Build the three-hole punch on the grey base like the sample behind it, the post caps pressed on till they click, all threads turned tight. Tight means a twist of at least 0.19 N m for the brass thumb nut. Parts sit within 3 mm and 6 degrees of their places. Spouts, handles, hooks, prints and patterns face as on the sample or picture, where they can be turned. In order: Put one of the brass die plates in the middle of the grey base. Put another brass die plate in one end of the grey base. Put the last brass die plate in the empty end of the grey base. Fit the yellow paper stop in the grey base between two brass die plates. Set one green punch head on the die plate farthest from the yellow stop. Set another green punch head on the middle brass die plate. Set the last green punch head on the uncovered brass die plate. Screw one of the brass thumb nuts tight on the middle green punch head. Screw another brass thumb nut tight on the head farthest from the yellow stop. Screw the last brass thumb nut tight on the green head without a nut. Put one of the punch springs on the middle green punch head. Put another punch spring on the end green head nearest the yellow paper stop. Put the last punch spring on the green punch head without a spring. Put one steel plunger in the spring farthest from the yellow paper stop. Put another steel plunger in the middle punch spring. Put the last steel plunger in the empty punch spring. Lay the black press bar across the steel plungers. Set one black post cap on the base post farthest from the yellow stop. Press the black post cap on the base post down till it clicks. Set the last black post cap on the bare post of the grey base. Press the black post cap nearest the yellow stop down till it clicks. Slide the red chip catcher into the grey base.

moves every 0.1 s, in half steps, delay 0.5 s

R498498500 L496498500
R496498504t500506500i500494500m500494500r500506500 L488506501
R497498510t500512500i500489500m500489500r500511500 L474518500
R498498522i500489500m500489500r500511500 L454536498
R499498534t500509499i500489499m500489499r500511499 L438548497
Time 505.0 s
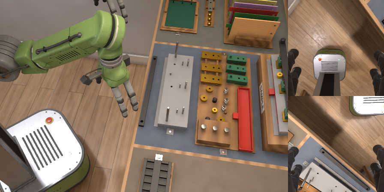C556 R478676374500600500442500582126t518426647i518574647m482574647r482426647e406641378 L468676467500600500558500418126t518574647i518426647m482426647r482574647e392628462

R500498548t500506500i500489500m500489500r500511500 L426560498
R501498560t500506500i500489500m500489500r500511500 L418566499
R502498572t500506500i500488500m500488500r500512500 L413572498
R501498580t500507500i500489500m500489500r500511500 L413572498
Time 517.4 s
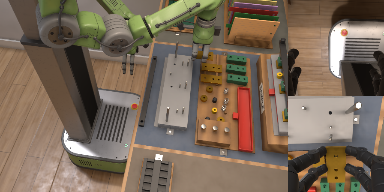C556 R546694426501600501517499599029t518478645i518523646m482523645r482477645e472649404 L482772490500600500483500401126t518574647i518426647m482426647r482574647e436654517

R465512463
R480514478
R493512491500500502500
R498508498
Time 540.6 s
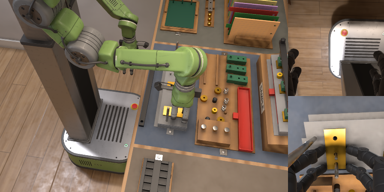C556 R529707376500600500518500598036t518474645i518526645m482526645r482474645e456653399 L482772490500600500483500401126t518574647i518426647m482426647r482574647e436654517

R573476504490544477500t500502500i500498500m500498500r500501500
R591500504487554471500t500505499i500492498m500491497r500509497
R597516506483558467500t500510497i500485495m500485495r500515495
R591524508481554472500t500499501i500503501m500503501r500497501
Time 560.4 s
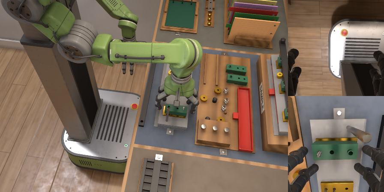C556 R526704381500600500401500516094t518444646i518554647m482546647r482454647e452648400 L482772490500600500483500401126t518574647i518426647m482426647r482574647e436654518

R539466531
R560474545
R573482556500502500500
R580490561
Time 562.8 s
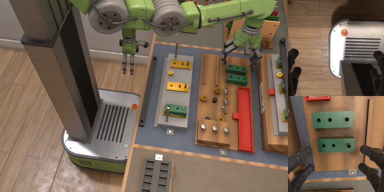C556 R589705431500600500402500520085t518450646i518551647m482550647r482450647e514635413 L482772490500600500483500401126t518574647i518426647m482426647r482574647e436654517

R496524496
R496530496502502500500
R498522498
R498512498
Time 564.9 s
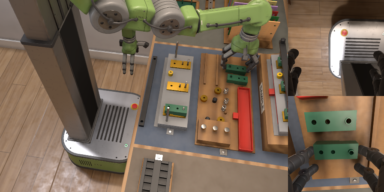C556 R588711430500600500402500521070t518457647i518544647m482539647r482461647e514637413 L482772490500600500483500401126t518574647i518426647m482426647r482574647e436654517

Rt500533491i500453484m500471487r500529487
R496492498t500538489i500448481m500482492r500518492
R496480498m500488496r500512496
R486468495
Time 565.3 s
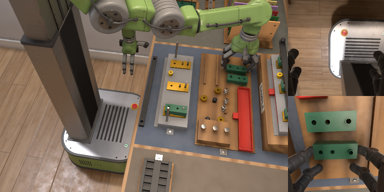C556 R588711430500600500402500521068t518458647i518542647m482524644r482476644e514637413 L482772490500600500483500401126t518574647i518426647m482426647r482574647e436654517

R469462489
R444462479498498500500m500487493r500513493
R423462469
R409464464500498502500
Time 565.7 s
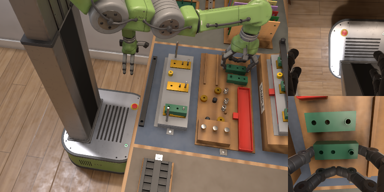C556 R588709430500600501402500521067t518459646i518542647m482505638r482494638e513637413 L482772490500600500483500401126t518574647i518426647m482426647r482574647e436654517

R402468462500498502500
R400472463
R398476463498498502500
R398478461498496502500
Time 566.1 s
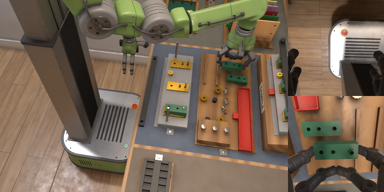C556 R578702427501600500402501520067t518459646i518542647m482505639r482494639e502641410 L482772490500600500483500401126t518574647i518426647m482426647r482574647e436654517

R398480461
R402482462
R411488466e414488485 Le500502500
R425494470498498502500
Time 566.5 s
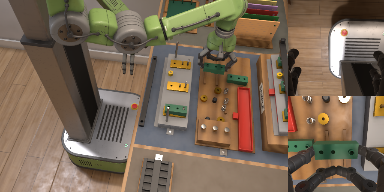C556 R558695419501600500402501519067t518459646i518542647m482505639r482494639e483645404 L482772490500600500483500401126t518574647i518426647m482426647r482574647e436654517

R444502479
R467508487
R488510495
R498508498500500502500
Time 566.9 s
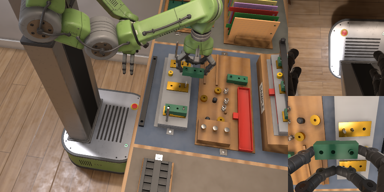C556 R539692411501600500402501518067t518459646i518542647m482505639r482494639e464645400 L482772490500600500483500401126t518574647i518426647m482426647r482574647e436654517

hold
hold
hold
hold
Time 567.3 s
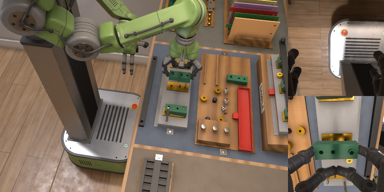C556 R531693408501600499401501517067t518459646i518542647m482505639r482494639e455645399 L482772490500600500483500401126t518574647i518426647m482426647r482574647e436654517

R500500500500498500500
R502502500
R502506500
R502508500
R500510500
R498510500
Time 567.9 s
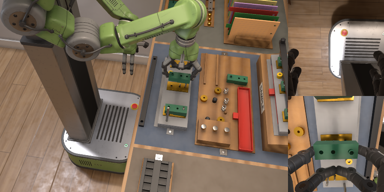C556 R531693408500600500401500517067t518459646i518542647m482505639r482494639e456645399 L482772490500600500483500401126t518574647i518426647m482426647r482574647e436654517

R498510500
R500510500
R500510500
R500510500
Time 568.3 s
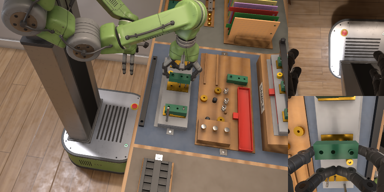C556 R531695408500600500401500516067t518459646i518542647m482505639r482494639e456646399 L482772490500600500483500401126t518574647i518426647m482426647r482574647e436654517

R500510500
R500510500
R498510498
R498510500
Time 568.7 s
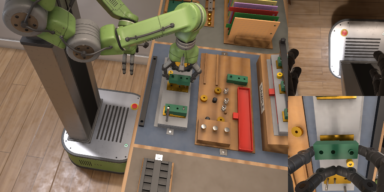C556 R531697408500600500401500516067t518459646i518542647m482505639r482494639e456647399 L482772490500600500483500401126t518574647i518426647m482426647r482574647e436654517

R500510500
R500508500
R500510500
R500510500
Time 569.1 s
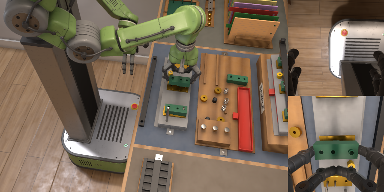C556 R531699408500600500401500516067t518459646i518542647m482505639r482494639e456648399 L482772490500600500483500401126t518574647i518426647m482426647r482574647e436654517

R500510500
R500508500
hold
R498502500
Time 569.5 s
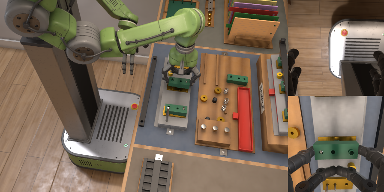C556 R531701408500600500401500516067t518459646i518542647m482505639r482494639e455649399 L482772490500600500483500401126t518574647i518426647m482426647r482574647e436654517

hold
hold
Rt500519497i500472495m500493497r500507497
Rt500501500i500500501m500499500r500501500
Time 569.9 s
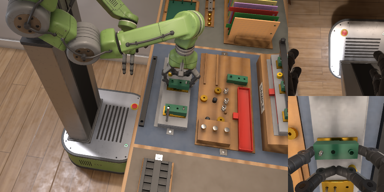C556 R531704408500600500401500516067t518459646i518542647m482505639r482494639e455649399 L482772490500600500483500401126t518574647i518426647m482426647r482574647e436654517

Rt500499500i500501500m500501500r500499500
Rt500498500i500501500m500501500r500499500
Rt500498500i500501500m500502500r500498500
Rt500498500i500502500m500502500r500498500
Rt500492500i500508500m500517504r500483504
Rt500487500i500513500m500531506r500469506
Rt500490500i500510500m500537506r500464506
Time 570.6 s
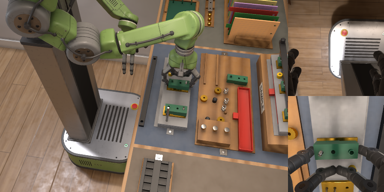C556 R531704408500600499401500516071t518457646i518544647m482507640r482493640e455649399 L482772490500600500483500401126t518574647i518426647m482426647r482574647e436654517

Rt500496500i500505499m500528503r500472503
Rt500502500i500499499m500517501r500484501
Rt500504500i500497500
R500492498t500505500i500496500r500497500
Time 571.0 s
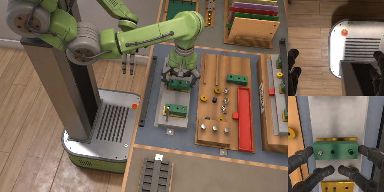C556 R531704408500600500401500516086t518449647i518551647m482520643r482479643e455649399 L482772490500600500483500401126t518574647i518426647m482426647r482574647e436654517

R500480498i500495500r500498500
R506470499502512500500
R518464500504530500500i500498500
R532468501506552497500
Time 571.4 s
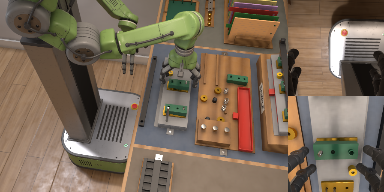C556 R531704408500600500401500516092t518446647i518555646m482548647r482452647e455649399 L482772490500600500483500401126t518574647i518426647m482426647r482574647e436654517

R542478500508568495500
R546490500510578495500
R546496500509580493500
R546498502507580491500
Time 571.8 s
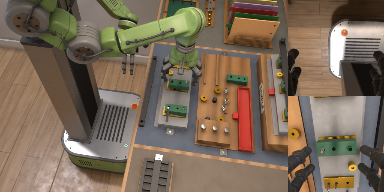C556 R532698408500600501403500525085t518450647i518550646m482549647r482450647e457648399 L482772490500600500483500401126t518574647i518426647m482426647r482574647e436654517

R544500500505580492500
R544500502505580490500
R544502502503582490500
R547504504503582488500
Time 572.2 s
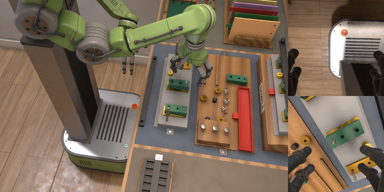C556 R542695409506600506429500571085t518450647i518550646m482549647r482450647e464651400 L482772490500600500483500401126t518574647i518426647m482426647r482574647e436654517

R546506502501580488500
R544506502499580488500
R545506504497580490500
R547506504495582490500
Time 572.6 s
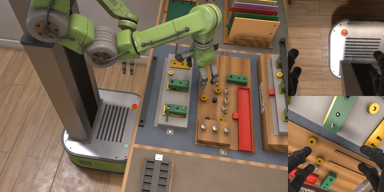C556 R552696409515599503479500598085t518450647i518550646m482549647r482450647e469654400 L482772490500600500483500401126t518574647i518426647m482426647r482574647e436654517

R547508504495582490500
R547508504493580491500
R549508504491580491500
R549508504491580493500
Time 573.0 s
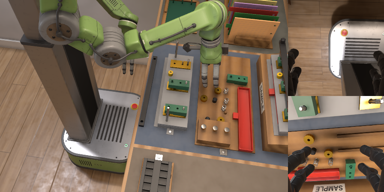C556 R562697409521597492536500593085t518450647i518550646m482549647r482450647e475656402 L482772490500600500483500401126t518574647i518426647m482426647r482574647e436654517

R549508504491580493500
R546508502490578495500
R544508502490576497500
R538506503492564499500
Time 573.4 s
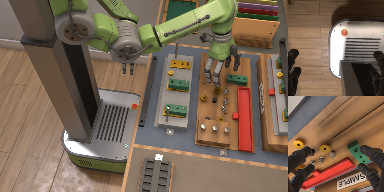C556 R572699410517595475582501558085t518450647i518550646m482549647r482450647e488654407 L482772490500600500483500401126t518574647i518426647m482426647r482574647e436654517

R530504501494548499500
R518502500498530498500
R506504499
R498504498
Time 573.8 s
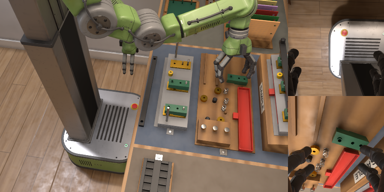C556 R581701410501592462600501505085t518450647i518550646m482549647r482450647e506645413 L482772490500600500483500401126t518574647i518426647m482426647r482574647e436654517

hold
hold
R500498500500500500500
hold
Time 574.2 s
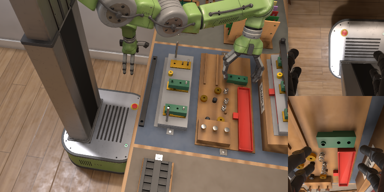C556 R586703411492591460598500481084t518450647i518550646m482549647r482450647e516637416 L482772490500600500483500401126t518574647i518426647m482426647r482574647e436654518

hold
R498510498
R498518496500502498500
R498520496
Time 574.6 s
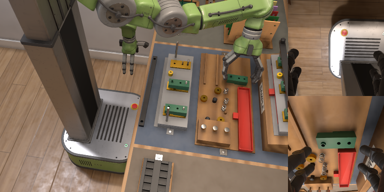C556 R585703410492591460598500481084t518450647i518550646m482549647r482450647e516638416 L482772490500600500483500401126t518574647i518426647m482426647r482574647e436654517

R500516498
R498516500
R498514500
hold
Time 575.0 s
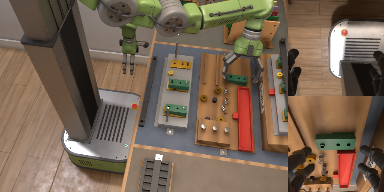C556 R585705410492591460598500480084t518450647i518550646m482549647r482450647e517638416 L482772490500600500483500401126t518574647i518426647m482426647r482574647e436654517

R498502498
hold
hold
Rt500503500i500497500m500497500r500502500
